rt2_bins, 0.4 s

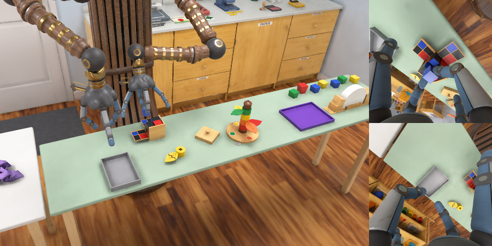R 747 -331 267, 0 0 -100, 1 100 0, 38, tips 0 -29 178, 143 0 160, 0 29 179, -146 0 158. L 534 -80 130, 42 0 -91, -91 0 -42, 25, tips 0 22 178, 116 0 177, 0 -23 178, -116 0 176. Base. Camera 1812 -499 1080, -71 35 -61, 42 91 4

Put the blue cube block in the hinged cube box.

0 128 128 128 128 128 128 205 128 128 128 128 128 128 128 128 128 128 128 128 134 131 102 128 127 126 241 128 128 128 128 128 128 128 128 128 128 128 128 128 128 128
